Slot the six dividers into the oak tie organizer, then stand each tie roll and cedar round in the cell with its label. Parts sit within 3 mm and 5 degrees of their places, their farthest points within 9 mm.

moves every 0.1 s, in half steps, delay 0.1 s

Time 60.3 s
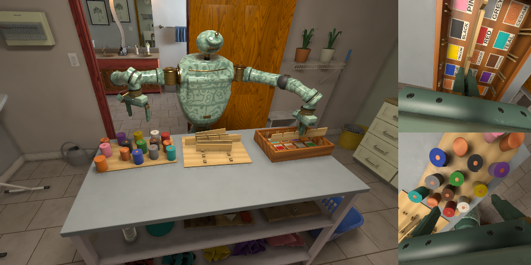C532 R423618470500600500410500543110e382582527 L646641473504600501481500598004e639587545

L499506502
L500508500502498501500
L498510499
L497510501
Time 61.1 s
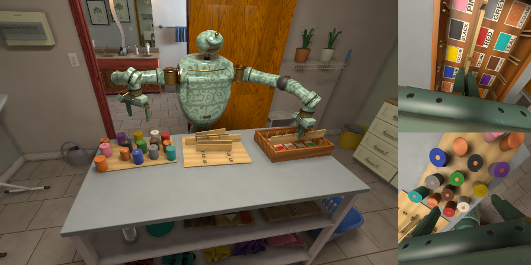C532 R423618470500600500410500543110e382582527 L645644473503600502480499598004e639589544

L498506499499500502500
L500508500498500504500
L500510500498500504500
L499510502498500504500
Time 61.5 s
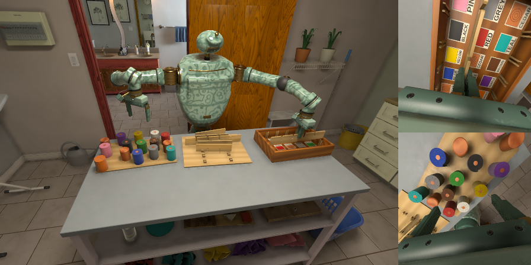C532 R423618470500600500410500543110e382582527 L645646473501600501480499598004e639590544

L501510503
L500510500
L500510500
L499510502
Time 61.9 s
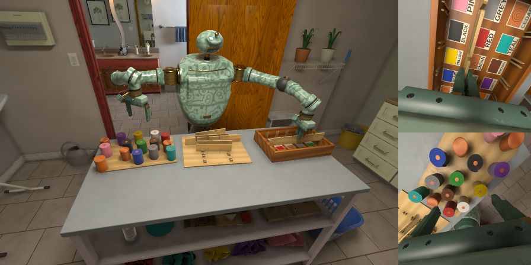C532 R423618470500600500410500543110e382582527 L645648473500600501480499598004e639591544

L499510502
L500510500500500500500
L500510500
L499510502
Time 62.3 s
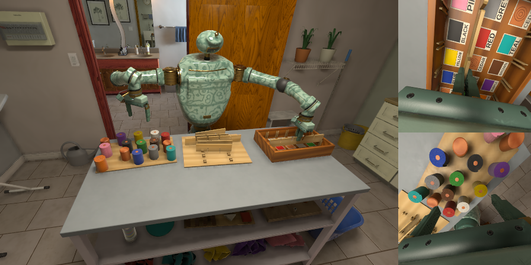C532 R423618470500600500410500543110e382582527 L645651473500600501480499598004e638592544

L499510502
L499510502
L500510500
L500510500
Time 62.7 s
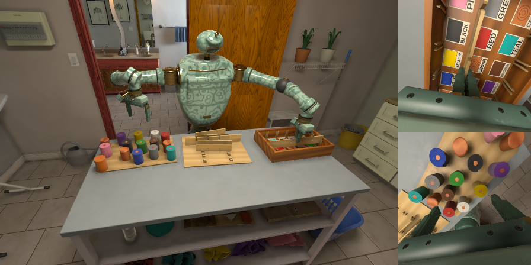C532 R423618470500600500410500543110e382582527 L645653473500600501480499598004e638593544

L500510500
L499510502
L499510502
L500510500
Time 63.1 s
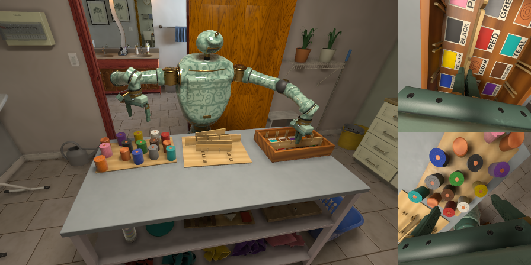C532 R423618470500600500410500543110e382582527 L645656473500600501480499598004e638594544

L500510500
L499510502
L499510502
L499510502
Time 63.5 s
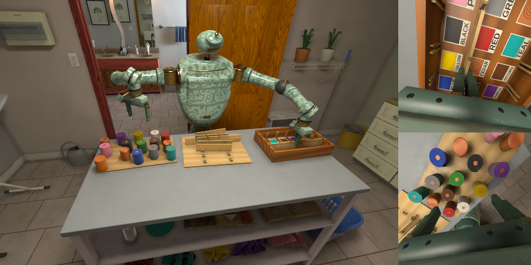C532 R423618470500600500410500543110e382582527 L645658473500600501481499598004e638595544

L500510500
L500510500
L500510500
L499506502
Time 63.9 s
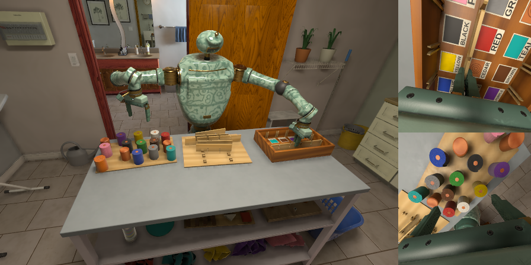C532 R423618470500600500410500543110e382582527 L645660473500600501480499598004e638596544

hold
hold
L500500500
hold
hold
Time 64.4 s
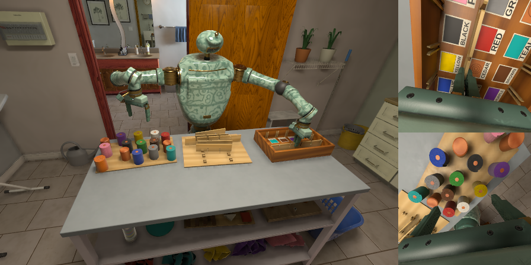C532 R423618470500600500410500543110e382582527 L645660473500600501480499598004e637596544

hold
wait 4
L500500500500500500510
L500500500500500500507
hold
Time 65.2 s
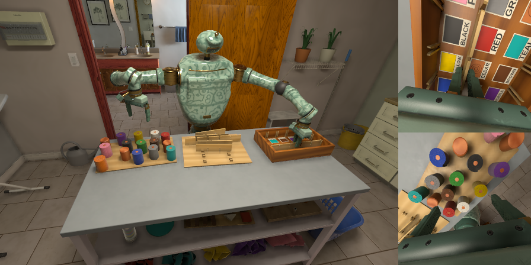C532 R423618470500600500410500543110e382582527 L645661473500600501481499598012e637597544

hold
L499494502
L499476502
L499454502
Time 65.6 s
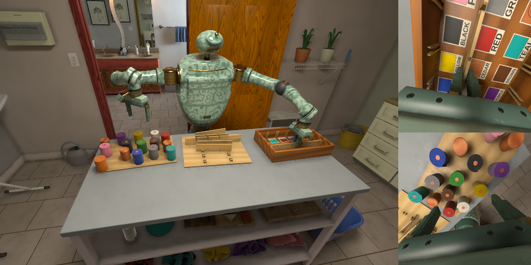C532 R423618470500600500410500543110e382582527 L645659473500600501480499598011e638596544

L492430503
L477420503
L446434505
L418456509500502500500
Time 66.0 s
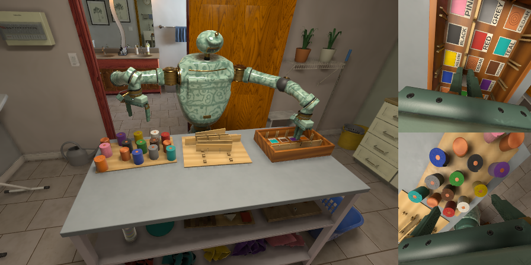C532 R423618470500600500410500543110e382582527 L640644473500600500480500598011e639589545

L402480511
L395494512
L393500511
L391500512
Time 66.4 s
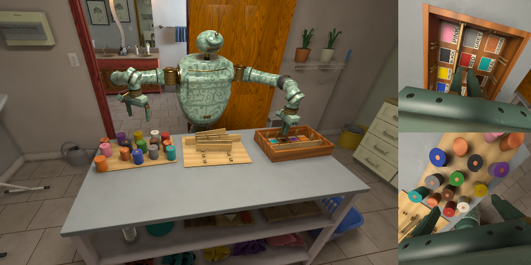C532 R423618470500600500410500543110e382582527 L618641475501600500481500598011e639588545

L392500513502502501500
L393500511
L395500512
L395500512499502502500e473488462
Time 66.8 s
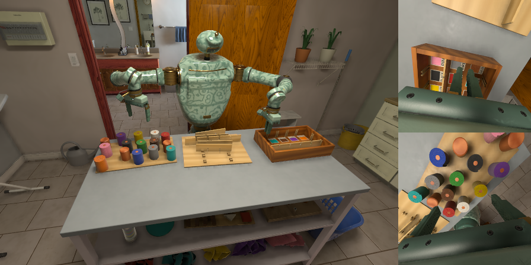C532 R423618470500600500410500543110e382582527 L596641478501600500482500598011e635587538

L393500511
L395500512
L395500512502502501500
L395498512
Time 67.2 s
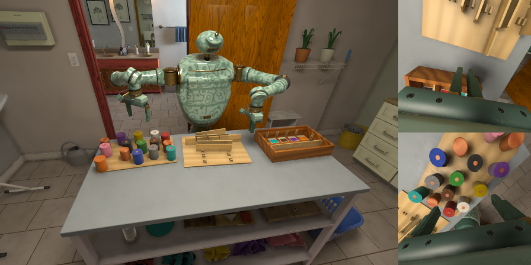C532 R423618470500600500410500543110e382583527 L573642480501600500483500599011e626584528

L395498512
L393500511499502502500
L395498512
L395498512
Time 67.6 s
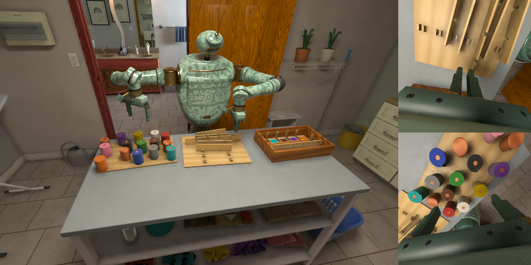C532 R423618470500600500410500543110e382583527 L550641482500600500484500599011e613582518

L398502511
L402510511
L423526508
L445540507499502502500
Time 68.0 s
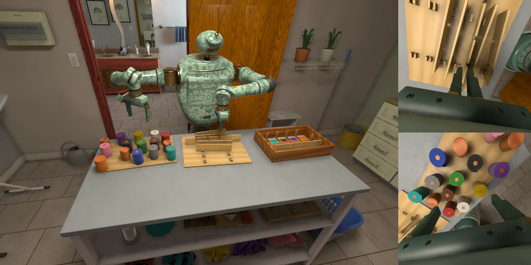C532 R423618470500600500410500543110e382583527 L530644484500600500484500599011e597582511

L470544505
L488538503
L496522500
L499506502500500500500
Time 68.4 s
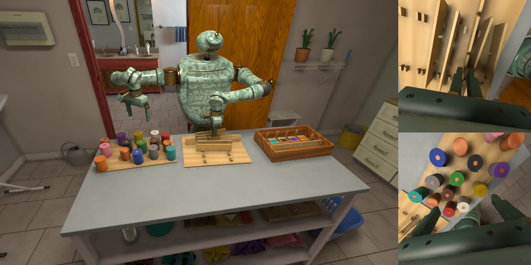C532 R423618470500600500410500543110e382583527 L526652485500600500485500599011e593588510

hold
L500498500
hold
L500502500
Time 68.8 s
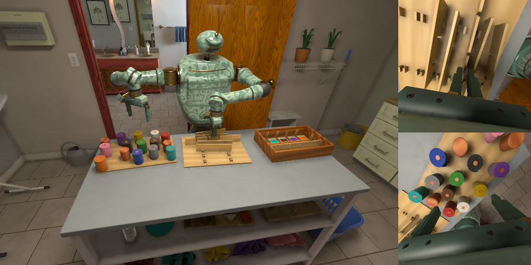C532 R423618470500600500410500543110e382583527 L525652485500600500485500599011e593588509

L502510501
L503520499
L503526499
L500528500
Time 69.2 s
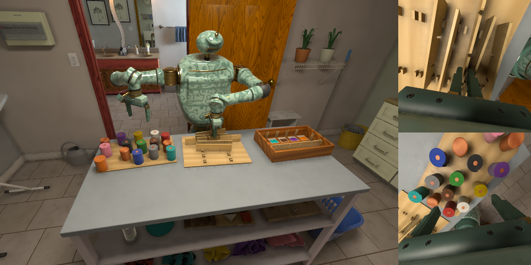C532 R423618470500600500410500543110e382583527 L526656485500600500485500599011e593590510

L499526502
L499522502
L500512500
hold
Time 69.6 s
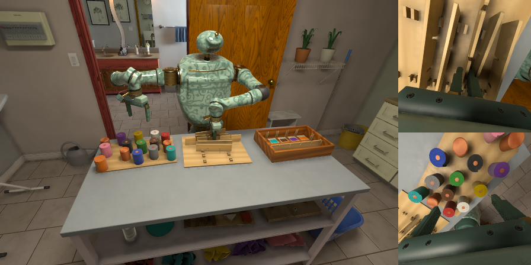C532 R423618470500600500410500543110e382583527 L526660485500600500485500599011e593593510

hold
L501498503500500500489
hold
hold
hold
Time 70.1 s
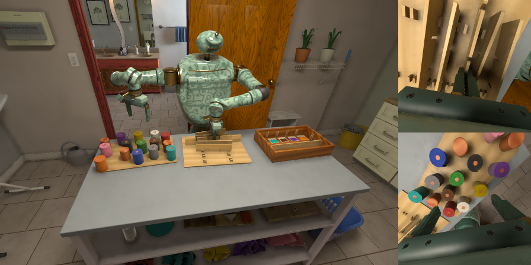C532 R423618470500600500410500543110e382583527 L526660485500600500485500599004e593593510

hold
L500484500
L500462500
L500436500e504464500
L499414502
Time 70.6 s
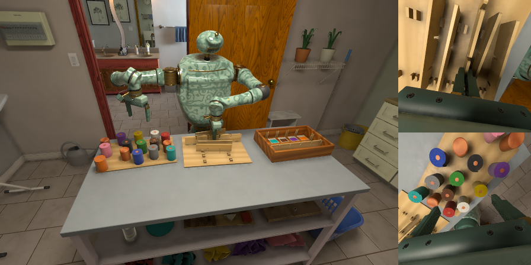C532 R423618470500600500410500543110e382582527 L526655485500600500485500599004e593589510

L512406503
L532406502
L559428503
L587458504501498498500
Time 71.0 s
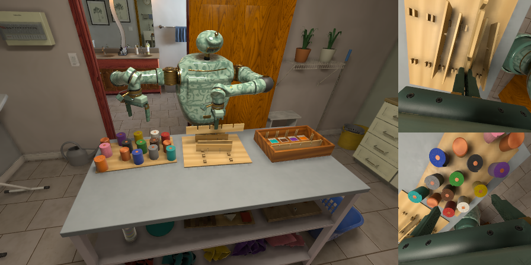C532 R423618470500600500410500543110e382582527 L530636485500600500485500599004e600576512

L604484505
L611494506
L610500507
L610500507501498498500
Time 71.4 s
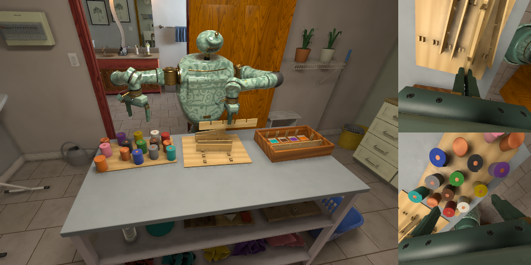C532 R423618470500600500410500543110e382582527 L552632486500600500485500599004e617576522

L608500507
L609502505502498496500
L611502506
L611500506e554518562
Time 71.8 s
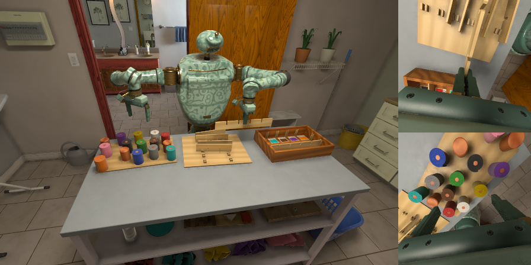C532 R423618470500600500410500543110e382582527 L575632487501600500483500599004e631578534

L610500507
L608500507501498498500
L609500505
L609500505499498497500
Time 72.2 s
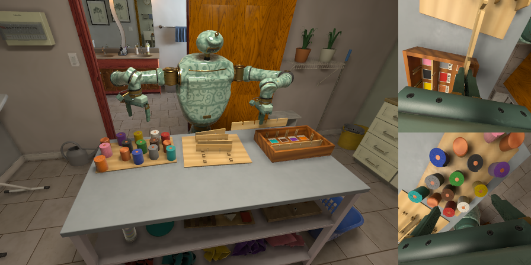C532 R423618470500600500410500543110e382582527 L598633488502600501483499598004e641581547

L608500507499498497500
L606498506
L604498505501498498500
L604500505
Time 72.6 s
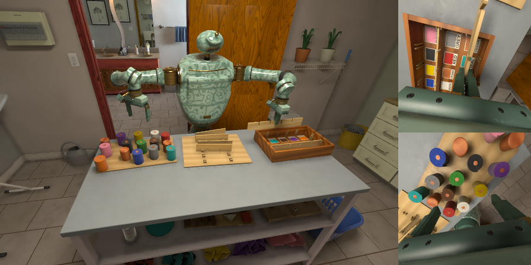C532 R423618470500600500410500543110e382582527 L621633489502600501482500598004e645583557

L594510505
L578520505
L555530504499498497500
L532536502
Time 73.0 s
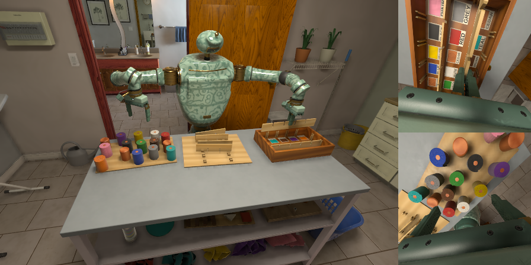C532 R423618470500600500410500543110e382582527 L640636490503600501481499598004e647585561

L513528501
L503512499
hold
hold
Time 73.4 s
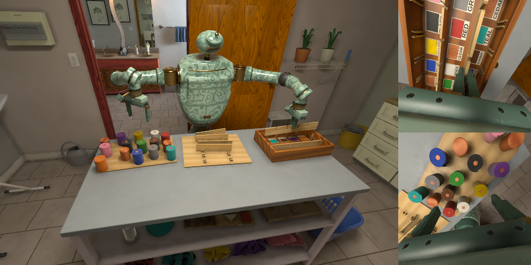C532 R423618470500600500410500543110e382582527 L643641490504600501480500598004e647587562

hold
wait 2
L497502501501502498500
L497506501
L497510501
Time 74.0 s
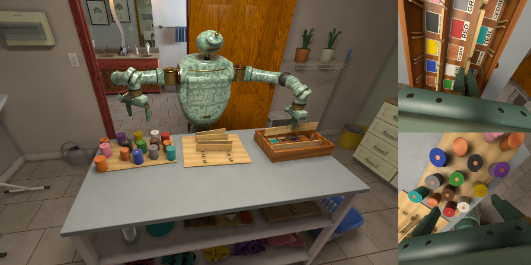C532 R423618470500600500410500543110e382582527 L642641490505600501481500598004e647587561

L499510502
L497508501
L496506500
L494506500
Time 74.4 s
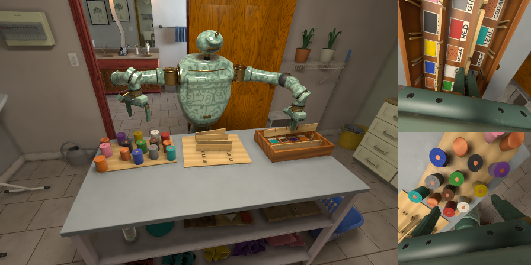C532 R423618470500600500410500543110e382582527 L642643490505600501481500598004e647588561

L496506500499500502500
L497506501498500504500
L497506501500500504500
L500508500500500504500
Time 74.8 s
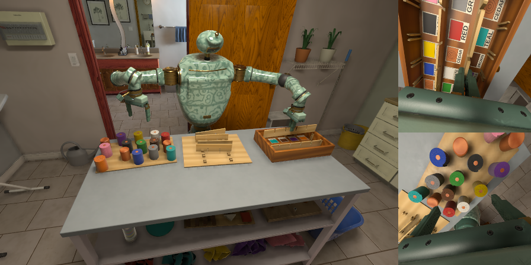C532 R423618470500600500410500543110e382582527 L642645490502600501481499598004e647589562

L500510500498500504500
L499510502
L499510502
L500510500
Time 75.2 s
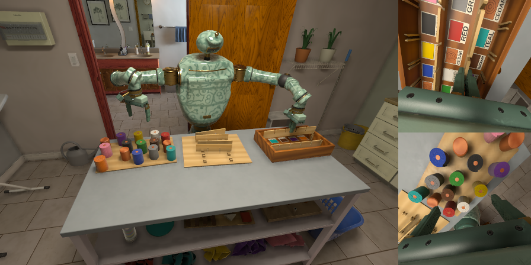C532 R423618470500600500410500543110e382582527 L642647490501600500481500598004e647590562

L500510500
L499510502
L499510502
L499510502
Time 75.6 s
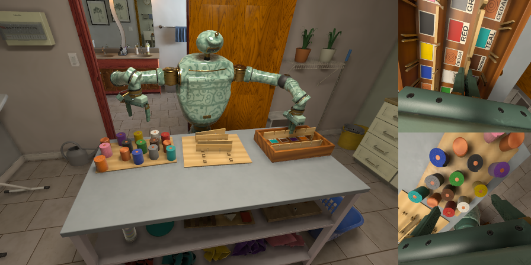C532 R423618470500600500410500543110e382582527 L642650490501600500481500598004e647591562

L498510499
L498510499
L500510500
L499512502
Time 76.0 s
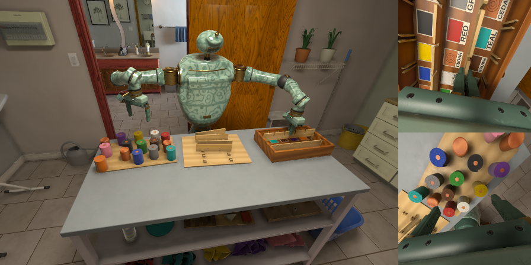C532 R423618470500600500410500543110e382582527 L642652490501600500481500598004e646592562

L499512502
L499510502
L498510499
L498510499
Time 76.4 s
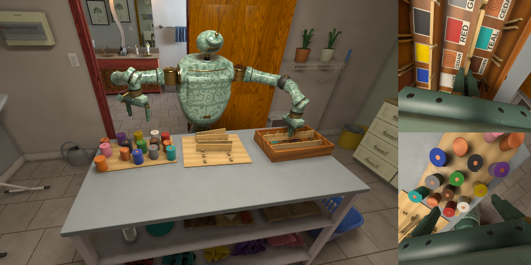C532 R423618470500600500410500543110e382582527 L642655490501600500481500598004e646593562

L500510500
L499510502
L499510502
L497510501
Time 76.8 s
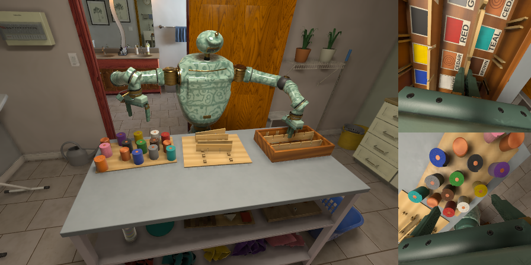C532 R423618470500600500410500543110e382582527 L642657490501600500481500598004e646594562

L498510499
L498510499
L500512500
L499512502
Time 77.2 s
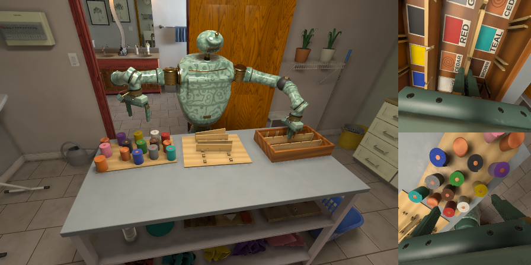C532 R423618470500600500410500543110e382582527 L642660490500600500481500598004e646595561

hold
hold
L500500500
hold
hold
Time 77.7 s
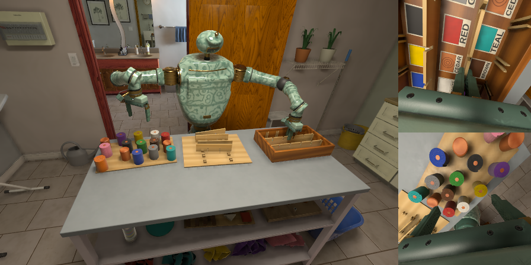C532 R423618470500600500410500543110e382582527 L642660490501600500481500598004e646595561

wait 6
L500500500500500500512
hold
hold
hold
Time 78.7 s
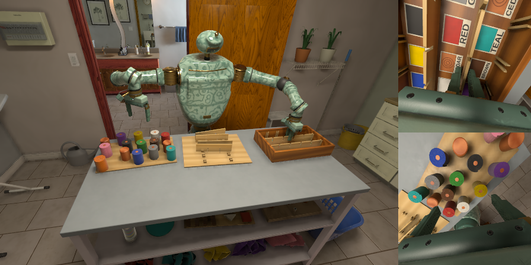C532 R423618470500600500410500543110e382582527 L642660490501600501481500598016e646595561

L499488502
L499470502
L497446503
L488426502
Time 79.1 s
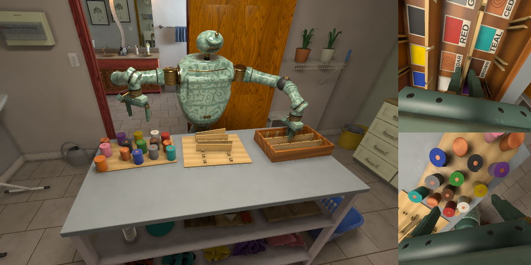C532 R423618470500600500410500543110e382582527 L642656490501600500481500598016e646593562

L469422502500498500500
L437438506
L413464511502498501500
L399486512502498501500
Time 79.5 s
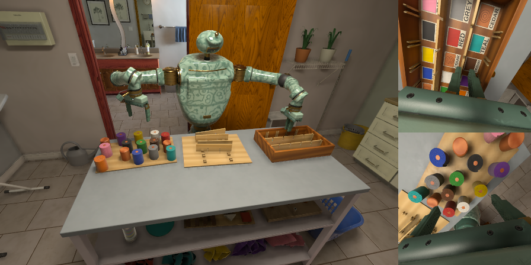C532 R423618470500600500410500543110e382582527 L632642491501600500480500598016e647588561

L396498510500496500500
L393500511
L393500511501498503500
L393500511501496503500
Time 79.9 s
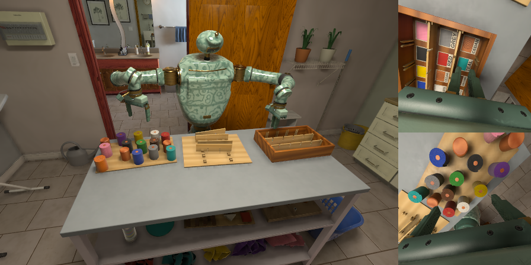C532 R423618470500600500410500543110e382582527 L610641493501600500478500597016e644587555

L393500511
L395500512
L392500513499498502500
L393500511499496502500
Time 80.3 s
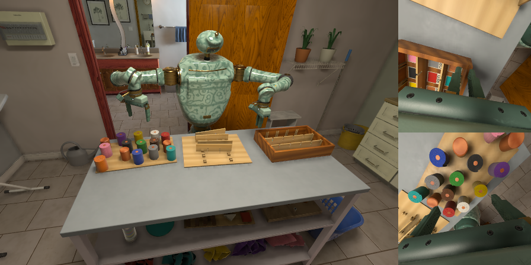C532 R423618470500600500410500543110e382582527 L587641495501600500476500597016e639586544

L393500511502496501500
L396498510502496501500
L395498512
L395498512499498502500
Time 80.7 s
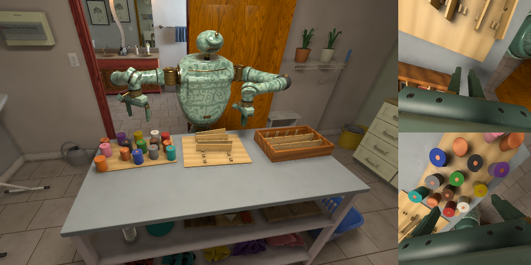C532 R423618470500600500410500543110e382582527 L565641497501600500473500596016e627583529

L393500511499498502500
L396500510499496502500
L396500510
L398502511499498502500
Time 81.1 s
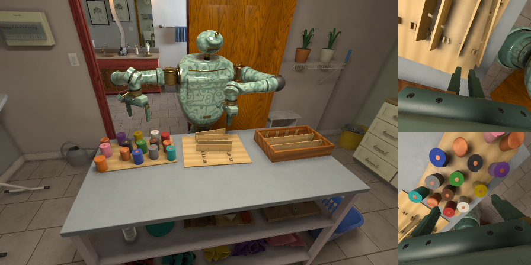C532 R423618470500600500410500543110e382582527 L542641500500600500471500596016e609581516

L407514510499498502500
L427530508
L452542506
L475544502
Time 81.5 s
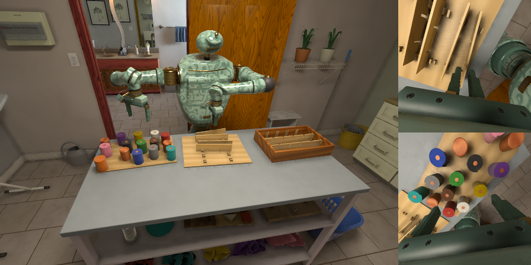C532 R423618470500600500410500543110e382582527 L524646502500600500470500595016e595583510

L491534501499498502500
L498518499
L500504500500500500500
hold
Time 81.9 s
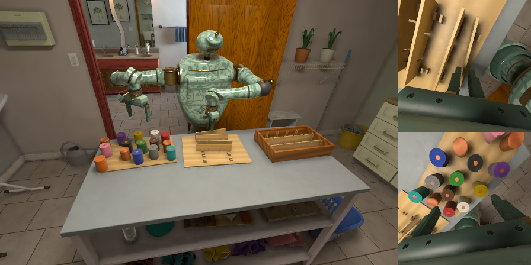C532 R423618470500600500410500543110e382582527 L522652502500600500469500595016e593587510

hold
L502508501
L502520501
L500526500
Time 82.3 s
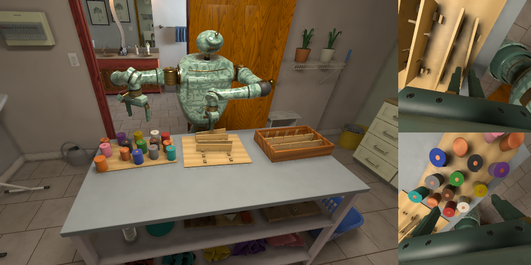C532 R423618470500600500410500543110e382582527 L522653502500600500469500595016e593588510

L500526500e499528502
L500526500
L500522500
L500512500
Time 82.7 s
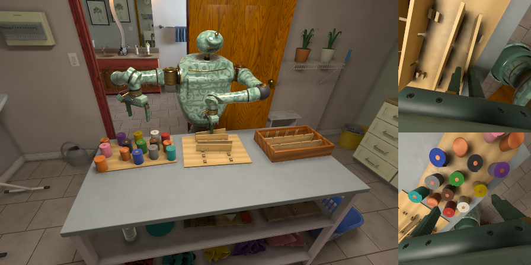C532 R423618470500600500410500543110e382582527 L522659502500600500469500595016e593593510

hold
L501500503
hold
L499500502500500500484
